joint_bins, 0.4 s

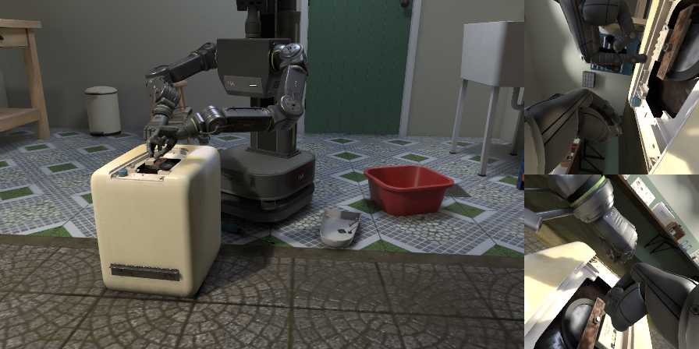R joints 74 9 -85 68 41 -47 46, 657 70 433, 19 9 -98, 88 43 21, 0, tips 18 37 68, 14 40 104, 5 37 62, -9 33 56, -18 33 50. L joints 50 25 -43 65 73 -25 -68, 740 141 450, 74 -2 -68, -35 85 -41, 2, tips 12 -32 105, 20 -47 105, 5 -47 105, -8 -34 55, -18 -33 50. Torso joints 238. Base. Camera 1527 1063 779, -78 -54 -31, -57 82 0

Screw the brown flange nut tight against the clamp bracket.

128 128 128 128 128 128 128 141 123 94 158 126 166 127 128 128 128 128 128 128 128 128 128 128 128 128 128 128 128 128 9 128 128 128 128 128 128 128 128 128 128 128 128 128 128 128 128 128 128 128
